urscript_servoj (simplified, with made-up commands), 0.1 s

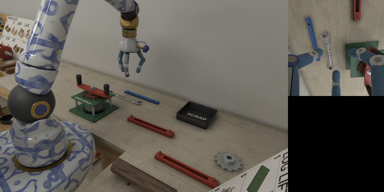R joints -1 21 18 95 -7 65 -134, 503 121 181, 0 0 -100, -91 42 0, 58, tips 0 -38 147, 32 18 146, -31 18 147. Torso joints 534. Base. Camera -86 -556 517, 63 63 -46, 71 -70 3
servoj([-0.0151, 0.3666, 0.3186, 1.6601, -0.1223, 1.1328, -2.3451])
rq_move(150)
set_thumb([0.000, -0.038, 0.147])
set_index([0.032, 0.018, 0.146])
set_middle([-0.031, 0.018, 0.147])
set_torso([0.534])
set_base([0.000, 0.000, 0.0000])

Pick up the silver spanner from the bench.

servoj([-0.0214, 0.4248, 0.3462, 1.6489, -0.1544, 1.0915, -2.4488])
rq_move(148)
set_thumb([0.000, -0.038, 0.146])
set_index([0.033, 0.019, 0.146])
set_middle([-0.033, 0.019, 0.146])
